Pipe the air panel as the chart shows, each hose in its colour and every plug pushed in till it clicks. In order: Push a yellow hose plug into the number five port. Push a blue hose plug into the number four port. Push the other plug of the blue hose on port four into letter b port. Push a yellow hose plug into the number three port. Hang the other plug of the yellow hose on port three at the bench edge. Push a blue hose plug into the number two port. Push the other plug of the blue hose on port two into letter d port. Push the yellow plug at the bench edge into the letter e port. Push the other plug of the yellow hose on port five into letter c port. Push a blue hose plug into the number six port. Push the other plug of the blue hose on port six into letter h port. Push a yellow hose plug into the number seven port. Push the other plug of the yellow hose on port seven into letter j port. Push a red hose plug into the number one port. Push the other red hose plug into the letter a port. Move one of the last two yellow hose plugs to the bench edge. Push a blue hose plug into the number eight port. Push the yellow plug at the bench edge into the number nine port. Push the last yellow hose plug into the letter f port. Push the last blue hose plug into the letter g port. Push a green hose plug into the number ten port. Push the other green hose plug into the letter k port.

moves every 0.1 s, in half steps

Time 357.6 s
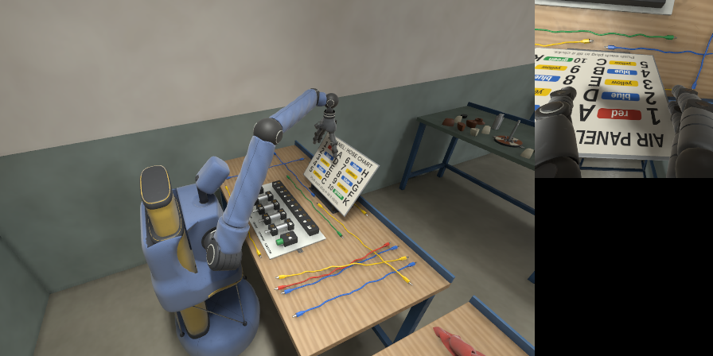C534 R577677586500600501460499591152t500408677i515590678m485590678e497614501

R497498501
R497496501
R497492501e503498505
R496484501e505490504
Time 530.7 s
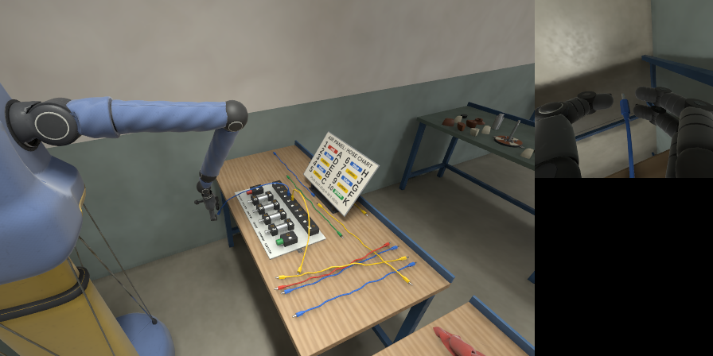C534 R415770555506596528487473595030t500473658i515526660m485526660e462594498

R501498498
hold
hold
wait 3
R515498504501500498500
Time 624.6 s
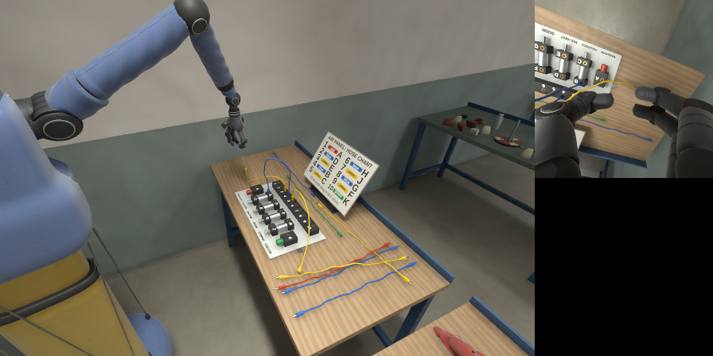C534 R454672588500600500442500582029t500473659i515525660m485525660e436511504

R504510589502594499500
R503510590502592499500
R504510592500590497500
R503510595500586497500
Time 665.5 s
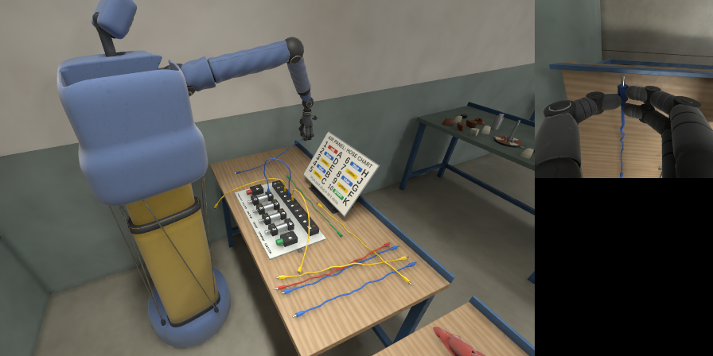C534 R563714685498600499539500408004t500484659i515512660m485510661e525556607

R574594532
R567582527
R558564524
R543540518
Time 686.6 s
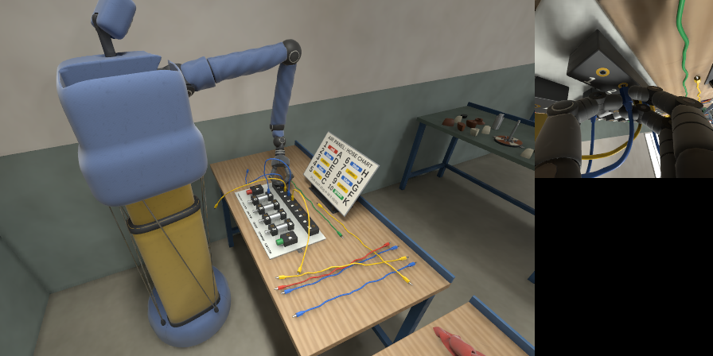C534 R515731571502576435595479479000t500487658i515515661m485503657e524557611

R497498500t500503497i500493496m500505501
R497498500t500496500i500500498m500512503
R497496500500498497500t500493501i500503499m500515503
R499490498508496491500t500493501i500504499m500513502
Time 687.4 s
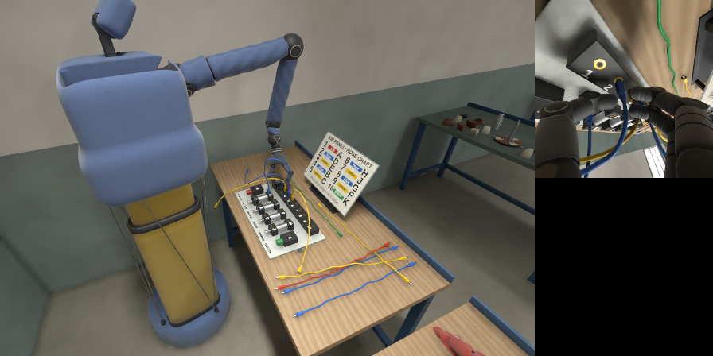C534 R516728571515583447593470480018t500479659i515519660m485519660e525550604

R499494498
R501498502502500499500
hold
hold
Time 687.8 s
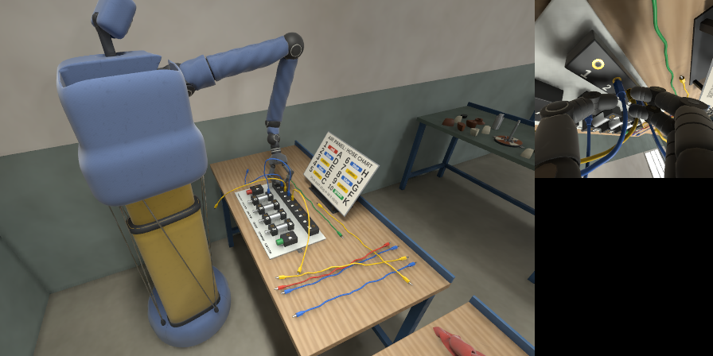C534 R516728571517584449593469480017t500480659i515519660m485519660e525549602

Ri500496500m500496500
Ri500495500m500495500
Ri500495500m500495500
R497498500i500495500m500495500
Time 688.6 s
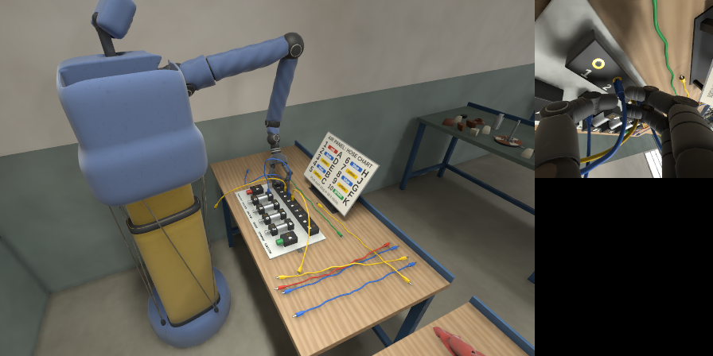C534 R516728571517584449593469480007t500480659i515510660m485509660e525549602

Rt500515492i500490494m500491494
Rt500522486i500484489m500485490
Ri500481487
Rt500522486i500477486m500491495
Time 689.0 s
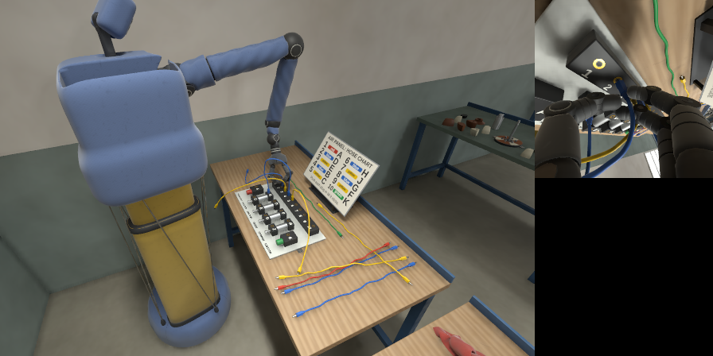C534 R516728571517584449593469480000t500486657i515514663m485498653e525549602

Rm500493497
Ri500475485
Rt500520487i500474484m500492496
hold
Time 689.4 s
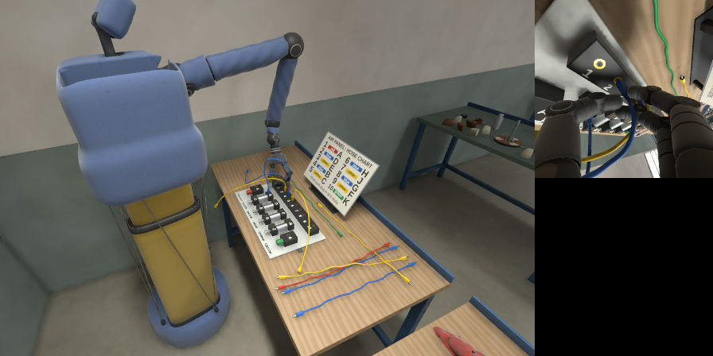C534 R515728571517584449593469480000t500487658i515514663m485498655e525549602

hold
R500502497t500521486i500473484m500492495
R499508496
R499514496
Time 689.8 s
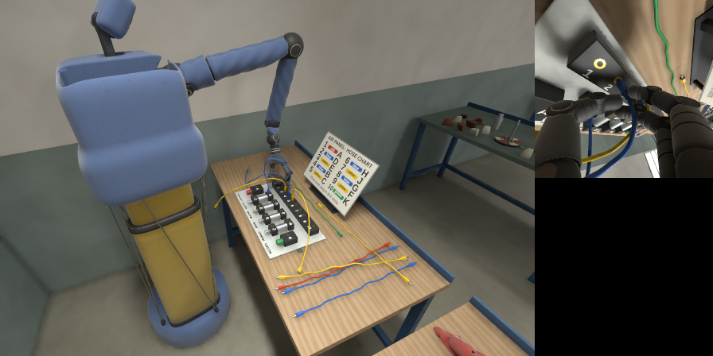C534 R515728571517584449593469480000t500487657i515515664m485497655e525549602

R502520496
R504526495
R502532493
hold
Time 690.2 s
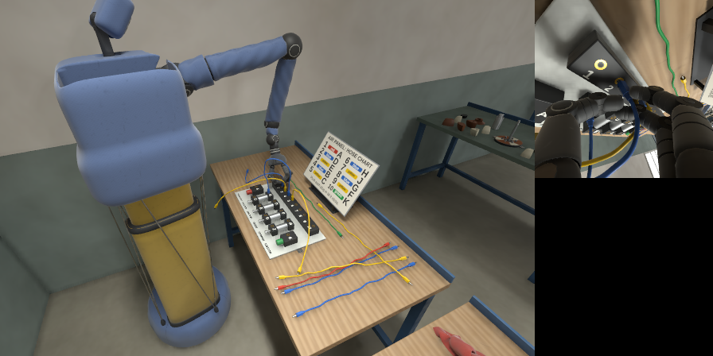C534 R515729571518584449592468479000t500489655i515517662m485497654e525550604

hold
hold
Rt500519490
hold
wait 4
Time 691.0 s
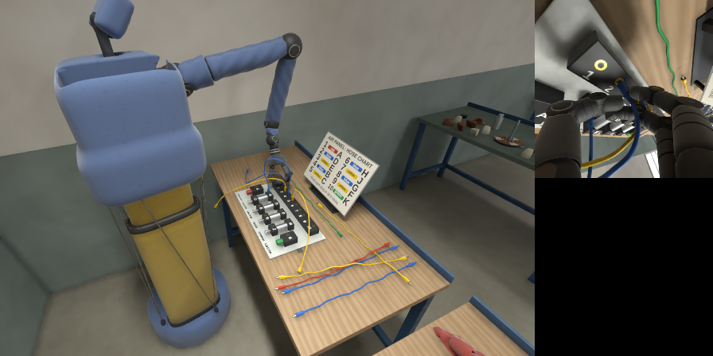C534 R515729571518584450592468479000t500488655i515517662m485497654e525550604

R505512496
R503502498
R504508495
R504516495e499520516
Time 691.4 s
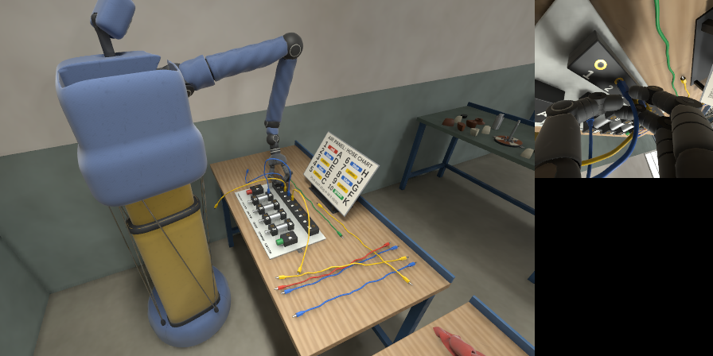C534 R515728571517584449593468479000t500488656i515516663m485496655e525549603

R504524495e498532521
R504530492e497532527
R505530494e496534528
Re496530525
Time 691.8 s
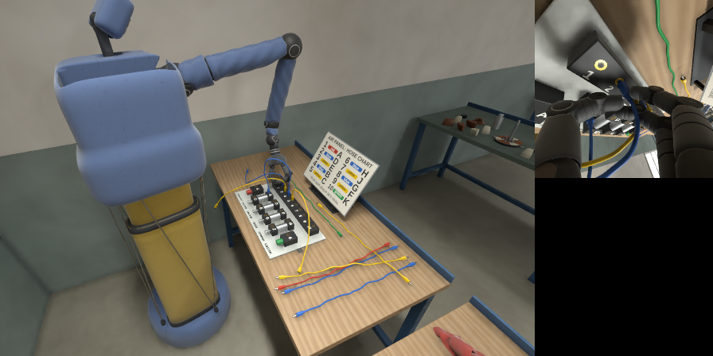C534 R515729571518584449592468480000t500488655i515517662m485496654e525550604

hold
hold
hold
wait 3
R499514498
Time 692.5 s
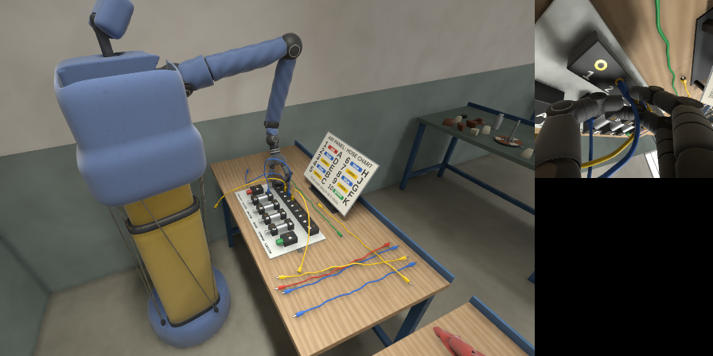C534 R515729571518584450592468479000t500488655i515517662m485496654e525550604

R494502502
R494508499
R495516496
R496524495
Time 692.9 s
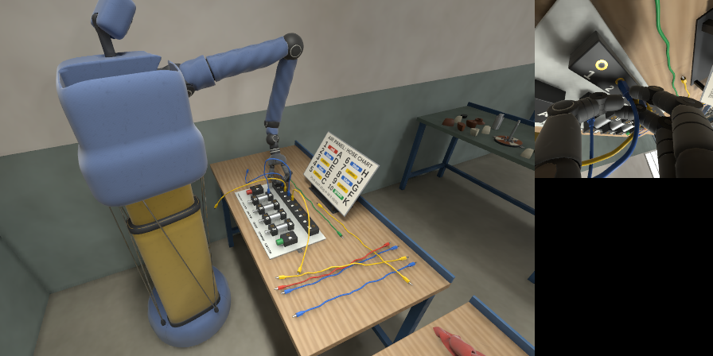C534 R515728571518584449593468479000t500489657i515517663m485497655e525550603

R496530495
R500530497
Re498532521
R502526499
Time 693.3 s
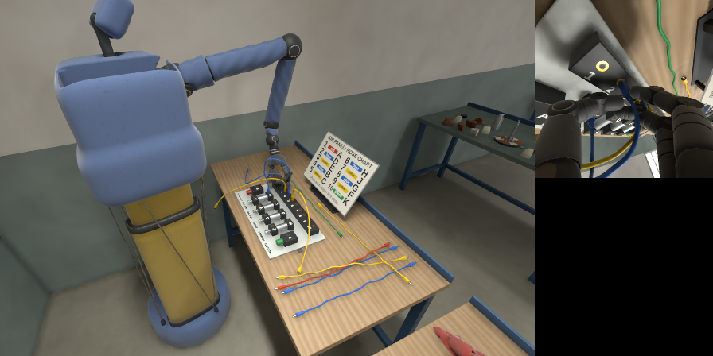C534 R515729571518584449592468479000t500489656i515518662m485497655e525551604

R499526498
R496524498
R495524496
hold
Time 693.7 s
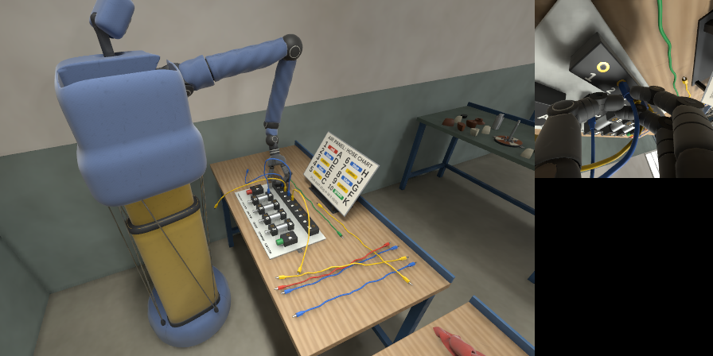C534 R514730571518584450592468479000t500489657i515518662m485497655e525552605

R497520492
R498514491
R500514490
R503514490
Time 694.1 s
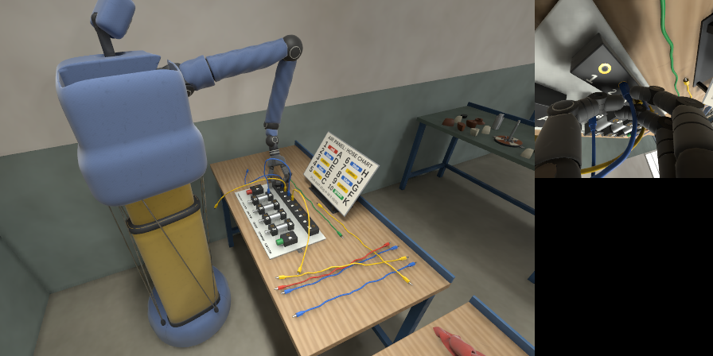C534 R514731571518584449593468479000t500489657i515518662m485497655e525552605

R504514492
R502514493
R501514494
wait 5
R500506497
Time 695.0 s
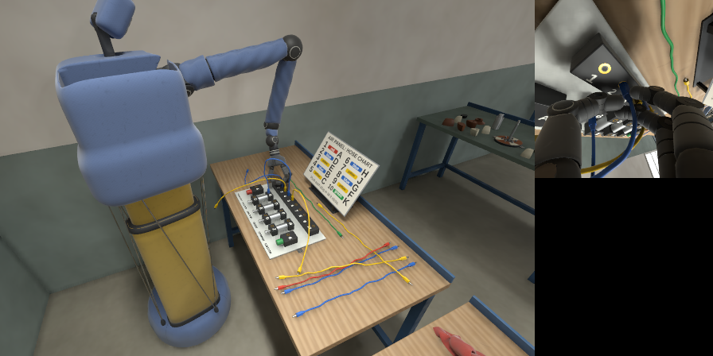C534 R514731571518584449593468480000t500489657i515518662m485497655e525552605

R498496501
R497494500
R496494498t500520486
hold
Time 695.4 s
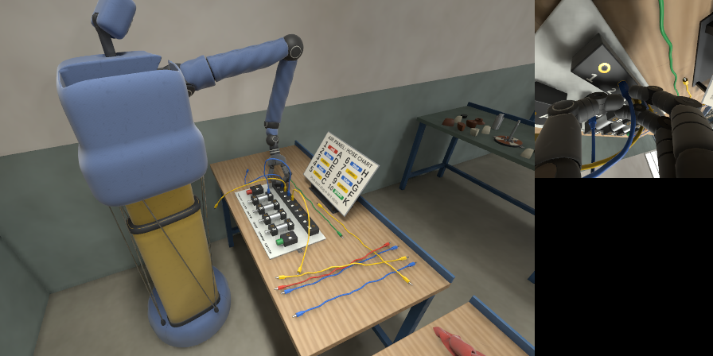C534 R514730572517584449593469479000t500488658i515516664m485497656e525551604

hold
R498506497
R498512497i500471483m500491493e500518513
R498512497e500520510
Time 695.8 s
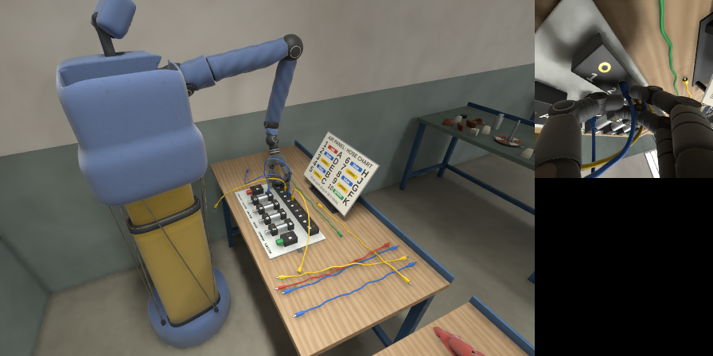C534 R514730572517584449593468480000t500489657i515516664m485497656e525551605

hold
hold
hold
hold
hold
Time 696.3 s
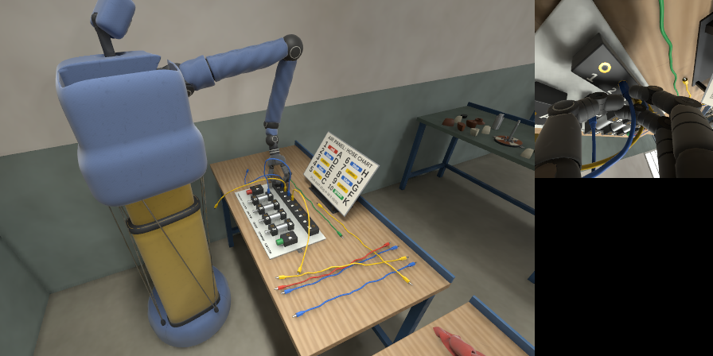C534 R514730572518584449593468480000t500489657i515517664m485497656e525551604

Rt500517489i500475486m500494495
Rt500504495i500487491m500508500
Rt500490501i500502495m500522503
Rt500484504i500508497m500520504
Rt500483505i500510498m500521504
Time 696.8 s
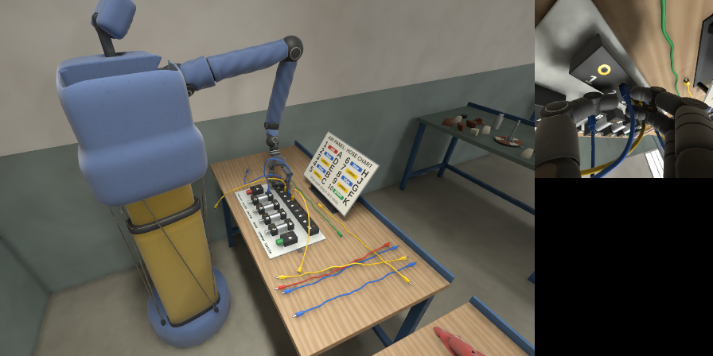C534 R514731571517584449593469480018t500478659i515521660m485516659e525552605

Rt500492501i500509500
Ri500503500m500507501
R497498500
Ri500498500
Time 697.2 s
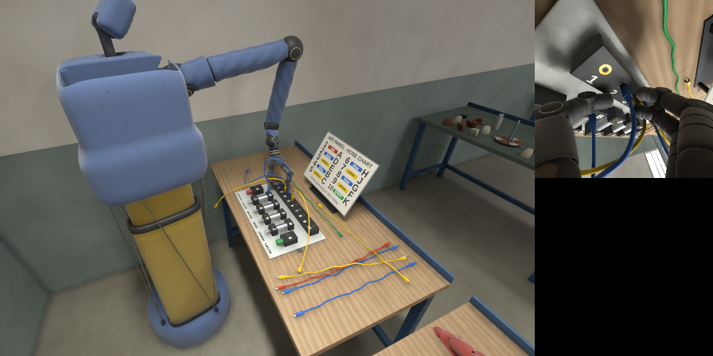C534 R514731571517584449593469480030t500473659i515526660m485525660e525553605

Rt500501500
hold
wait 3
R499490506
R502480516
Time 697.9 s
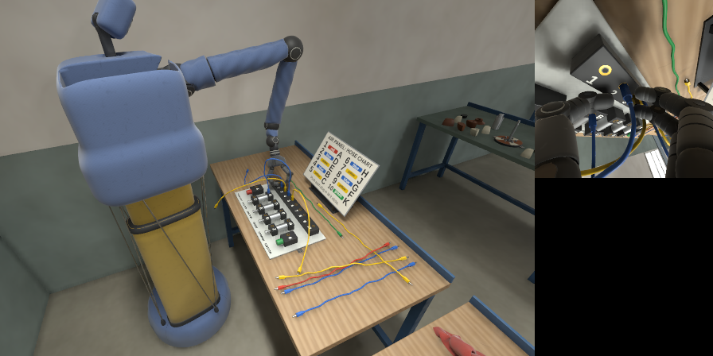C534 R514731572517584449593469480029t500474659i515525660m485525660e525552605

R505462526
R508444534e502466469
R509424536503500500500e502446449
R508406531507500502500e500422423
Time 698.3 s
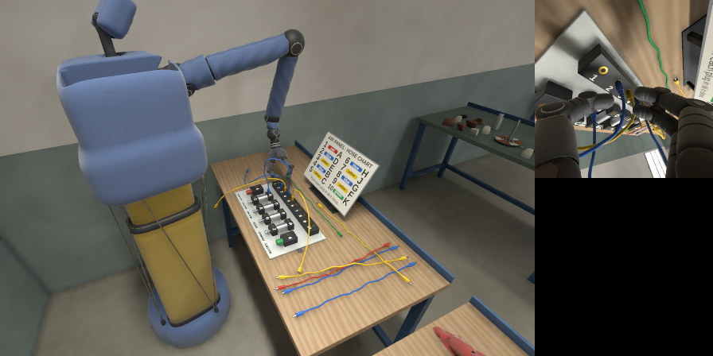C534 R516720579517585450593469479029t500474659i515525660m485525660e525543597

R507396522516500505500e487394412
R506396511526500508500e466366421
R502400503533500511500e446348433
R501402502537500513500e432346438
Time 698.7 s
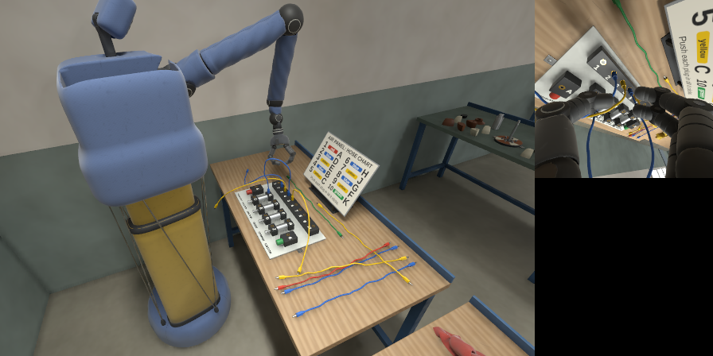C534 R517700582512592464594478475029t500474659i515525660m485525660e519516580

R502402499538502514500e420352440
R500398497541502515500e410360445
R501396494540500513500e406374457
R501404494533500511500e415398483
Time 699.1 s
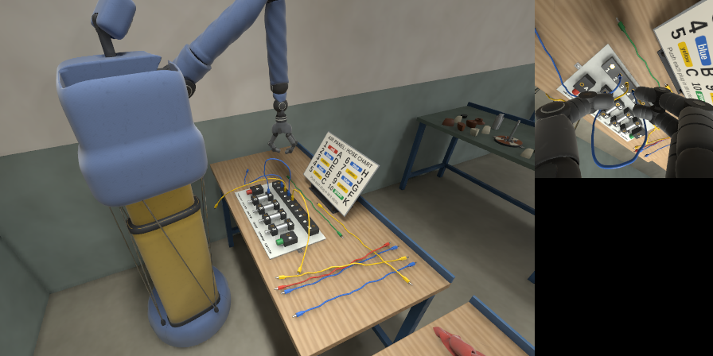C534 R518680582504599489596493471028t500474659i515525660m485525660e500486570

R498420494524500509500e433428510
R499440498e449452535
R500458500507500502500e463472545
R498478501e484490532
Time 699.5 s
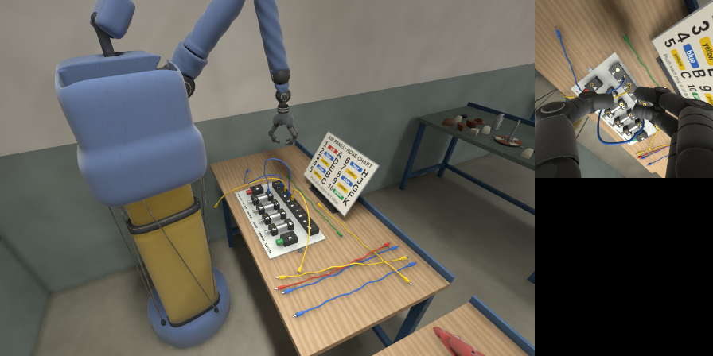C534 R518667582500600499596499471028t500474659i515525660m485525660e487473575

Re500502513
R496496498501500502500
hold
hold
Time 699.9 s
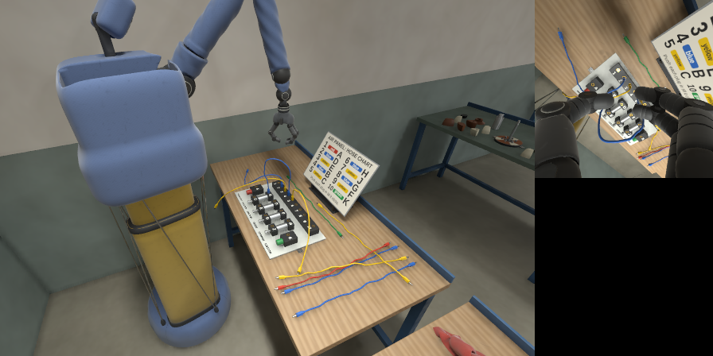C534 R518666582500600500596500471028t500474659i515525660m485525660e486473576

R497498500
B498504500
B496512500
B493520500
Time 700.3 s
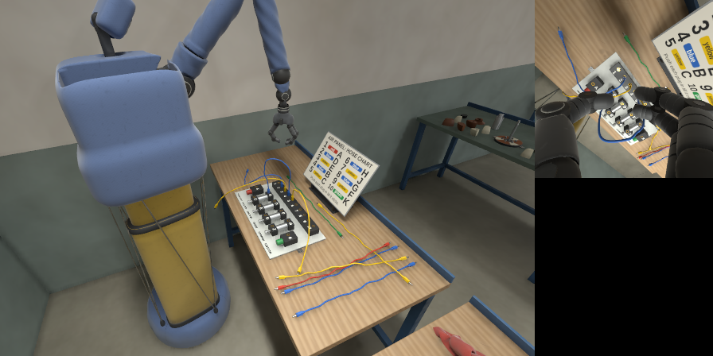C534 R517667581499600500596501471028t500474659i515525660m485525660e485473574

B490528500
B487536500
B485544500
B482550500
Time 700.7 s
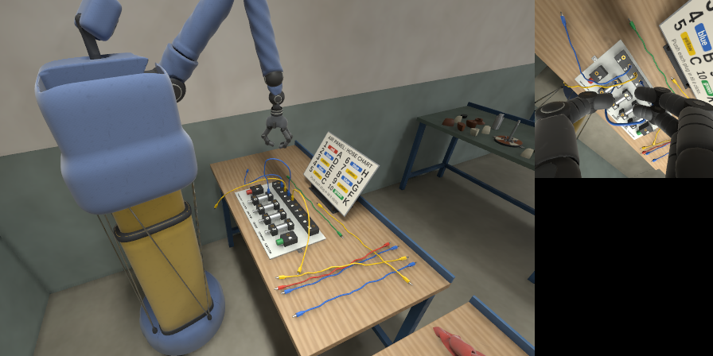C534 R507666568500600500596500471028t500474659i515525660m485525660e475472562

B480555500
B478560500
B477565500
B476568500
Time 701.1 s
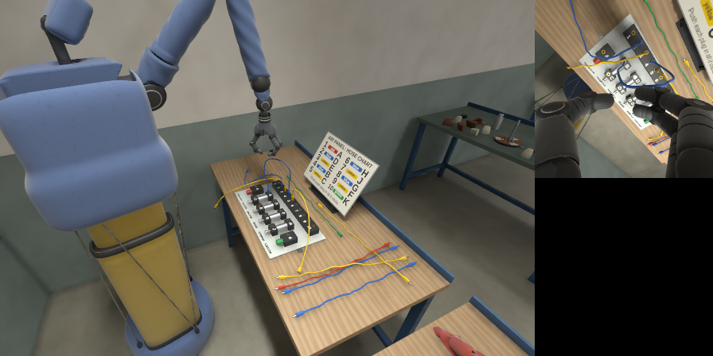C534 R492666547499600500596501471028t500474659i515525660m485525660e460472541

B476569500
B476569500
B475570500
B475569500
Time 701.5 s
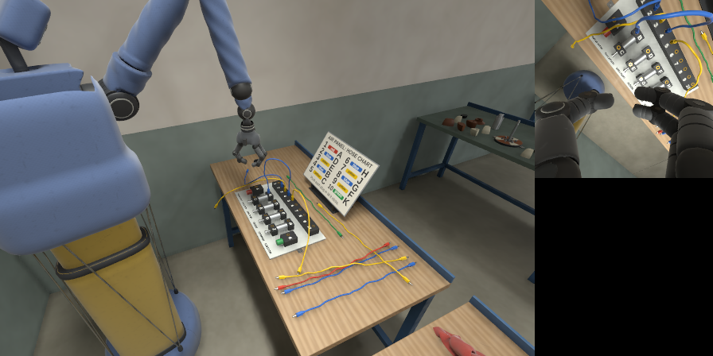C534 R473666523500600500596500471028t500474659i515525660m485525660e442473517

B476566500
B478562500
B480558500
B482553500
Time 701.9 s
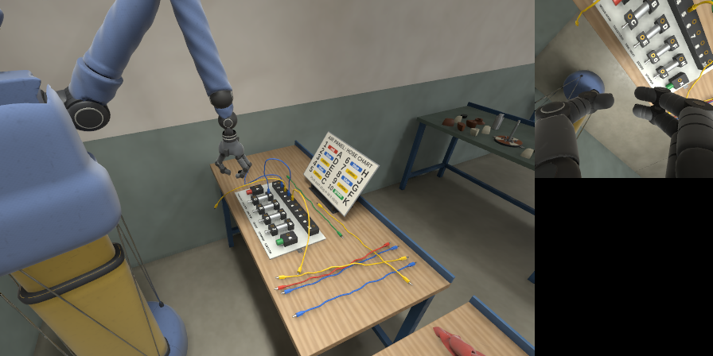C534 R457666500500600500596501471028t500474659i515525660m485525660e426473495

B483546500
B486540500
B489533500
B491525499
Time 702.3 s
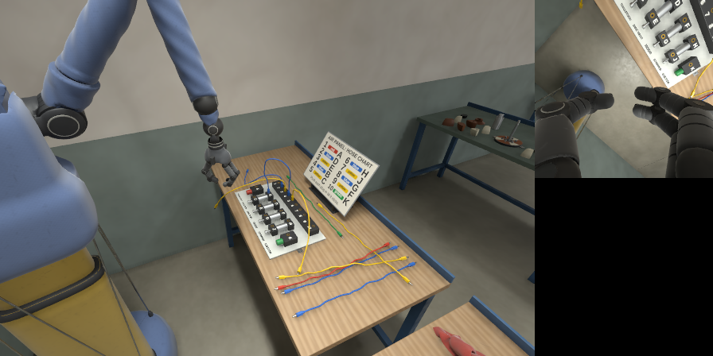C534 R446666486500600500596501471028t500474659i515525660m485525660e415473481

B494516500
B497507500
hold
hold
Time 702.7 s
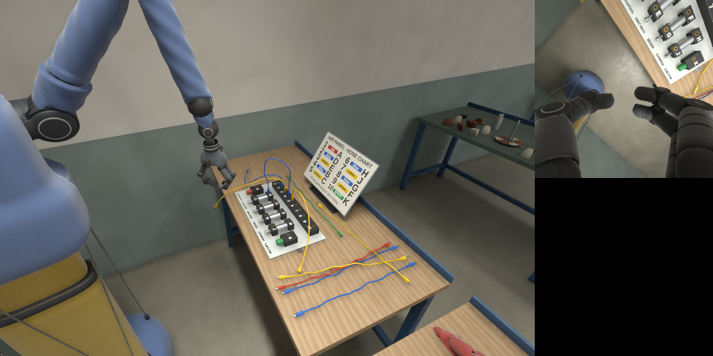C534 R443666483500600500596500471028t500474659i515525660m485525660e412473477

hold
hold
hold
hold
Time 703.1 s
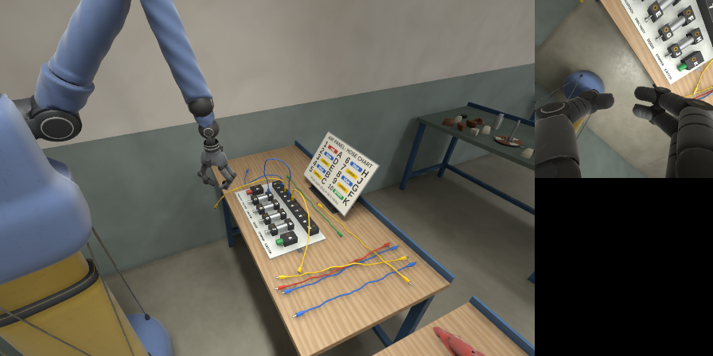C534 R443666483500600500596500471028t500474659i515525660m485525660e412473477

hold
hold
R500490517500504500500e496502538
R501482534500512500500e482498573
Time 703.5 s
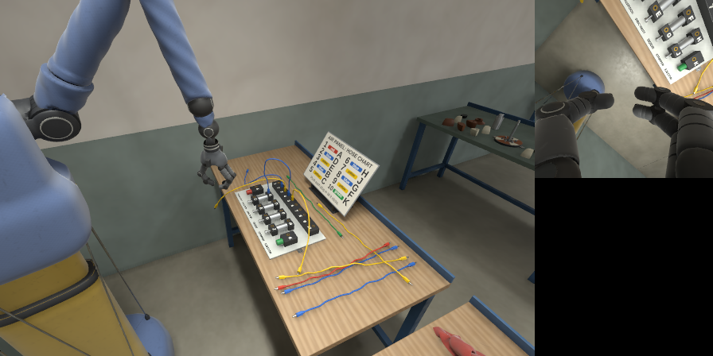C534 R444666484499600501595501470028t500474659i515525660m485525660e411472479

R502482556499526498500e473502602
R502488573499542498500e473512615
R504494579500552500500e479516600
R506498578503558500500e494516559
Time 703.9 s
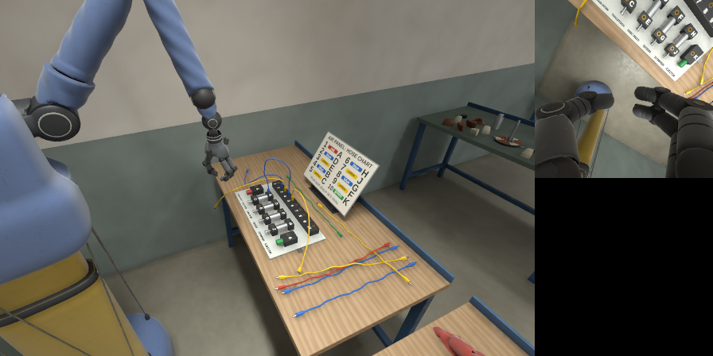C534 R445663497500600499584500446028t500474659i515525660m485525660e405472500

R507500580504564499500e505514521
R508502581502572499500e515514506
R508502584502580499500
R507502587502584499500
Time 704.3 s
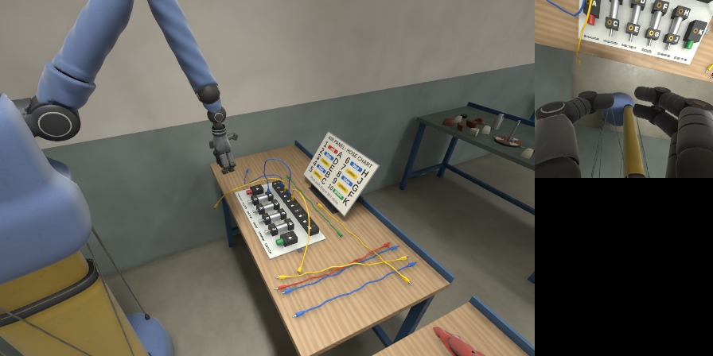C534 R446664515500600500547500412028t500474659i515525660m485525660e405474503

R506504585502586499500
R506506582502588499500
R507506580502590499500
R506506578500590500500
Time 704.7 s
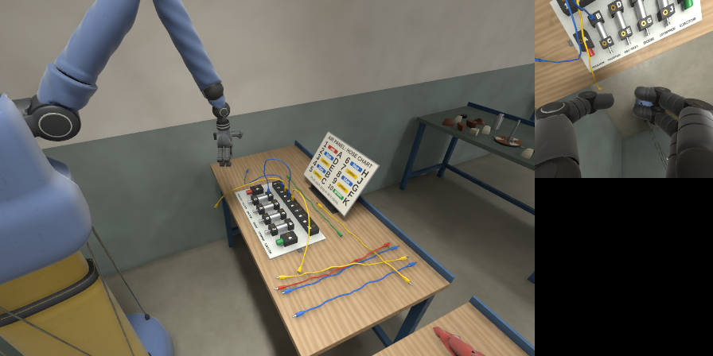C534 R448666532500600500485500401028t500474659i515525660m485525660e409477502

R506504578500592500500
R506504578500592497500
R506506575500592497500
R503506575502594499500
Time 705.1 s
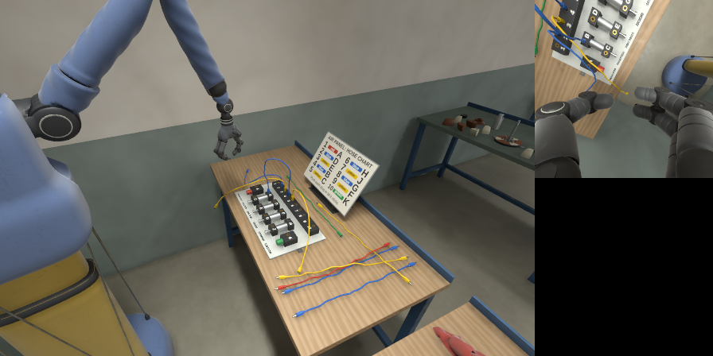C534 R449667547500600500433499425028t500474659i515525660m485525660e416483502

R505506574502594499500
R505506574502592499500
R506506572500592497500
R505508574499592498500
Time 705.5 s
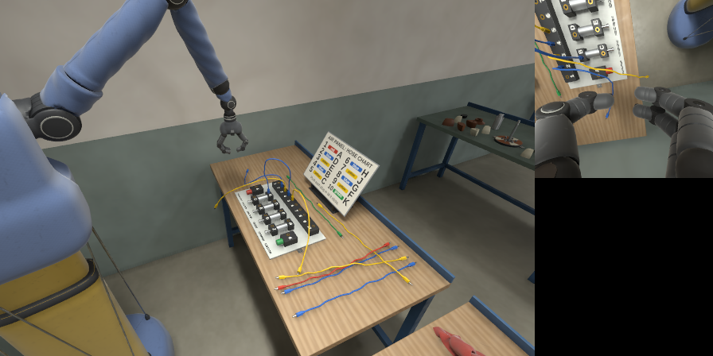C534 R451669563499600500401500483028t500474659i515525660m485525660e424492501

R505508574500592500500
R506508575502594499500
R506506575500594497500
R504508576500592497500
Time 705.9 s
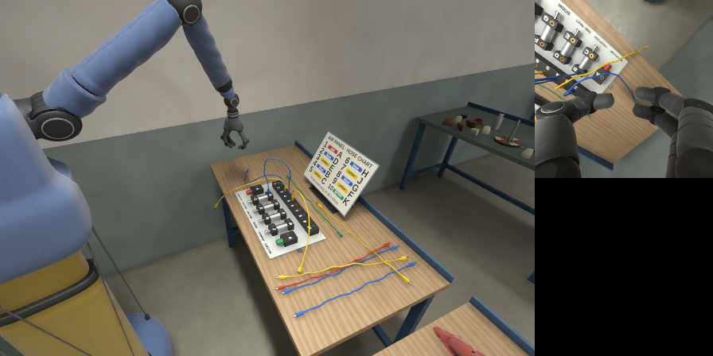C534 R453671581499600500417500556028t500474659i515525660m485525660e431503504

R506508578500592497500
R504508579502592499500
R505510581502592499500
R506510582500592497500
